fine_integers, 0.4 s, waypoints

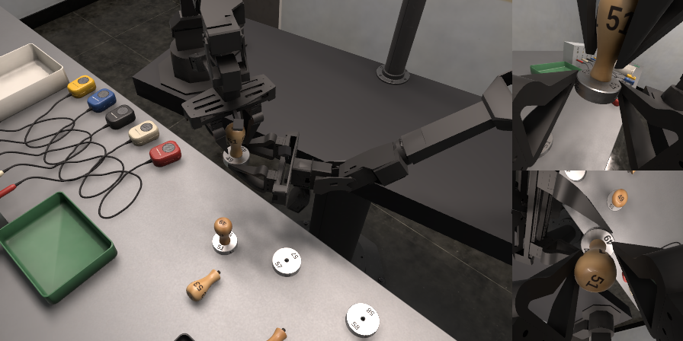R 376 -117 217, 1 5 -100, 88 -48 -2, 37. L 375 -114 177, 35 -94 1, -94 -35 -1, 49. Camera 796 194 756, -54 -35 -76, -53 85 -1
37642,-11727,21728,-26690,-15788,-576,3730,37542,-11395,17712,14537,-10238,14752,4862

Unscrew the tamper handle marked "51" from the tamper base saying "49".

37672,-11661,21905,-26933,-16209,-531,2506,37555,-11388,17715,14540,-10234,14748,3850
